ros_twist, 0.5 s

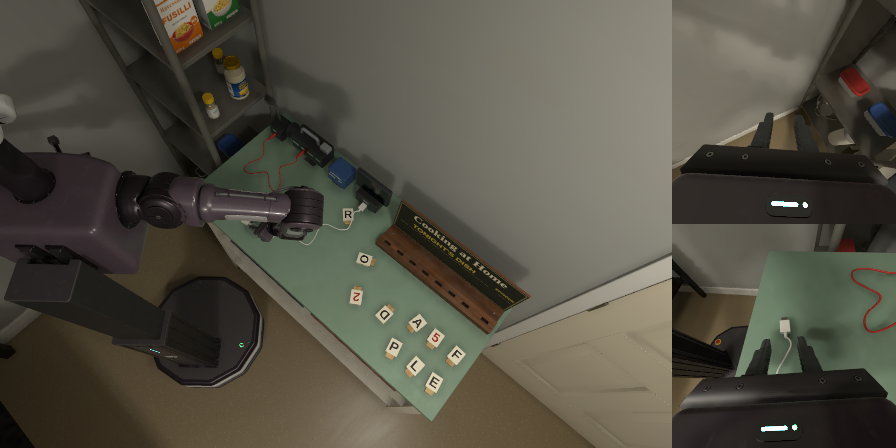R 253 -328 67, 37 62 -69, 86 -50 0, 37. L 471 313 118, 66 21 -72, 31 -95 1, 30. Base. Camera -339 -589 1389, 41 -1 -91, 2 -100 2

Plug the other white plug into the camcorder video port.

right_twist: {linear: {x: 0.056, y: 0.083, z: -0.078}, angular: {x: -0.01, y: 0.02, z: 0.00}}
right_gripper: {position: 0.037}
left_twist: {linear: {x: 0.000, y: 0.000, z: 0.000}, angular: {x: 0.00, y: 0.00, z: 0.00}}
left_gripper: {position: 0.030}
cmd_vel: {linear: {x: 0.000, y: 0.000}, angular: {z: 0.000}}
